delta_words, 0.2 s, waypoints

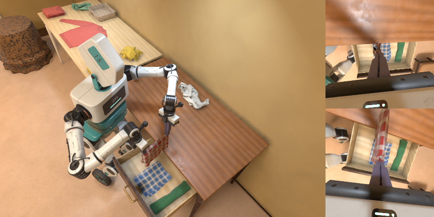R -73 1131 608, 19 98 6, 70 -10 -71, 2. L 65 1131 744, -2 99 -17, 70 -11 -71, 3. Base. Camera 2118, 3 77 64, 100 -3 0

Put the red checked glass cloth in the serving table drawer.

R tipaway 0 close 1 L right 1 up 1 away 1 tipaway 0 close 1 B500500467
